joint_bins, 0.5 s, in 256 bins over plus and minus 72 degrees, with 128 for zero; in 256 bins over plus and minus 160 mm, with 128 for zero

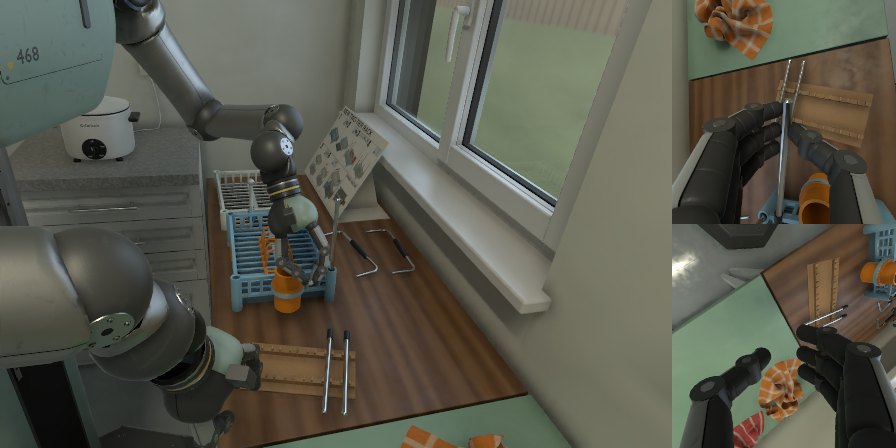R joints 64 71 -88 120 -50 -3 44, 421 -213 237, 10 46 -88, 1 88 47, 25, tips 0 -23 145, 23 21 146, 0 20 146, -23 21 146. L joints 11 34 -29 119 -66 -50 122, 467 96 208, 41 -36 -84, -91 -23 -35, 4, tips 0 13 145, 23 -10 146, 0 -9 147, -23 -9 147. Torso joints 923. Base. Camera 558 -560 689, -7 87 -49, 99 12 8

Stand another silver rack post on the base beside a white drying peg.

128 128 128 128 128 128 128 53 128 128 128 128 128 128 128 128 128 128 128 128 79 161 177 139 158 185 117 0 128 128 128 128 128 128 128 128 128 128 128 128 128 128 128 128
